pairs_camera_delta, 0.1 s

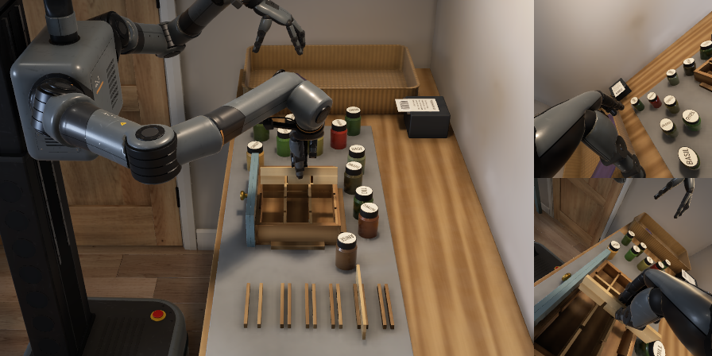R 74 -17 1660, 1 91 41, -1 -41 91, 0, tips 16 40 123, 24 56 125, 6 55 124, -14 43 57. L 30 -349 1960, 2 84 55, -100 -1 5, 96, tips 17 13 122, 29 -106 123, 6 -107 125, -18 -107 121. Camera 1034, -2 -84 -55

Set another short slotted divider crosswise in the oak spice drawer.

R: position x=-3 y=+7 z=+23 rotation rx=-0.6 ry=-3.6 rz=-1.8 thumb thumb_x=+7 thumb_y=+36 thumb_z=-20 index index_x=-2 index_y=-21 index_z=-10 middle middle_x=+0 middle_y=-18 middle_z=-11 ring ring_x=+0 ring_y=+0 ring_z=+0 | L: position x=+0 y=+0 z=+0
